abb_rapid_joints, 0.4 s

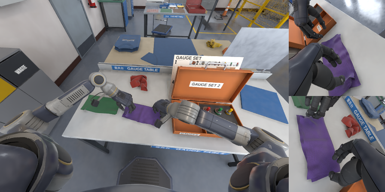R joints 49 57 -97 125 33 -74 40, 386 -52 87, 5 0 -100, 82 58 4, 28, tips 15 26 124, 24 69 125, 6 68 125, -10 40 66, -21 39 60. L joints 58 65 -86 100 97 -78 -60, 399 139 84, 1 0 -100, 14 99 0, 28, tips 15 -25 125, 24 -68 126, 7 -69 125, -10 -40 66, -21 -39 60. Torso joints 552. Base. Head 5 52. Camera 108 7 606, 61 5 -79, 9 -100 0
T_ROB_R: MoveAbsJ [48.7,56.5,-96.8,125.5,32.6,-74.3,39.5], vmax, fine, tool0;
T_ROB_R: g_MoveTo 27.9;
T_ROB_R: Set_thumb [14.9,25.5,124.4];
T_ROB_R: Set_index [23.8,68.6,125.1];
T_ROB_R: Set_middle [6.5,68.4,125.1];
T_ROB_R: Set_ring [-10.2,39.9,66.0];
T_ROB_R: Set_little [-21.1,38.8,59.7];
T_ROB_L: MoveAbsJ [57.6,65.0,-85.8,99.6,97.1,-78.1,-60.0], vmax, fine, tool0;
T_ROB_L: g_MoveTo 28.3;
T_ROB_L: Set_thumb [14.9,-25.1,124.6];
T_ROB_L: Set_index [23.8,-68.3,125.6];
T_ROB_L: Set_middle [6.5,-68.6,125.1];
T_ROB_L: Set_ring [-9.7,-39.9,65.9];
T_ROB_L: Set_little [-21.3,-39.3,59.7];
Set_torso [551.9];
Set_base [0.0,0.0,0.0];
Set_head [5.0,52.0];

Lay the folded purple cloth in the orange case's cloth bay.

T_ROB_R: MoveAbsJ [50.6,60.7,-94.0,119.7,46.3,-66.7,24.9], vmax, fine, tool0;
T_ROB_R: g_MoveTo 30.7;
T_ROB_R: Set_thumb [14.9,24.1,123.8];
T_ROB_R: Set_index [23.8,69.7,125.1];
T_ROB_R: Set_middle [6.4,69.6,125.1];
T_ROB_R: Set_ring [-10.3,39.9,65.8];
T_ROB_R: Set_little [-21.2,39.2,59.4];
T_ROB_L: MoveAbsJ [53.1,64.1,-86.5,101.6,94.1,-75.8,-54.4], vmax, fine, tool0;
T_ROB_L: g_MoveTo 31.4;
T_ROB_L: Set_thumb [15.0,-23.3,124.5];
T_ROB_L: Set_index [23.8,-69.5,125.6];
T_ROB_L: Set_middle [6.5,-69.8,125.1];
T_ROB_L: Set_ring [-9.8,-39.9,65.9];
T_ROB_L: Set_little [-20.9,-39.3,59.5];
Set_base [-0.1,0.1,0.0];
